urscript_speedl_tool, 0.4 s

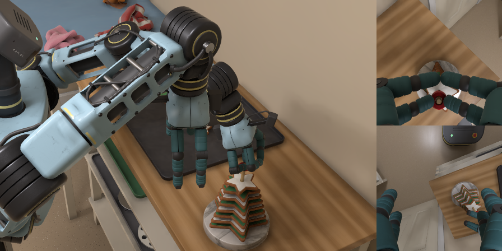R 15 542 629, 0 100 0, -12 0 99, 112, tips 19 -66 131, 19 66 131, -19 66 131, -19 -66 131. L 173 717 789, 44 89 -13, -29 0 -96, 0, tips 19 9 106, 19 -7 105, -19 -14 109, -19 13 109. Base. Camera 912, 2 61 79, 100 -4 0

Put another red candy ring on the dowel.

speedl(in_tool([0.000, 0.000, 0.000, 0.00, 0.00, 0.00]), a=5) # right
rq_move(0) # right
set_thumb([0.000, 0.000, 0.000]) # right
set_index([0.000, 0.000, 0.000]) # right
set_middle([0.000, 0.000, 0.000]) # right
set_ring([0.000, 0.000, 0.000]) # right
speedl(in_tool([-0.023, -0.001, 0.041, 0.00, 0.00, 0.00]), a=5) # left
rq_move(254) # left
set_thumb([0.000, 0.000, 0.000]) # left
set_index([0.000, 0.000, 0.000]) # left
set_middle([0.000, 0.000, 0.000]) # left
set_ring([0.000, 0.000, 0.000]) # left
set_base([0.000, 0.000, 0.000])
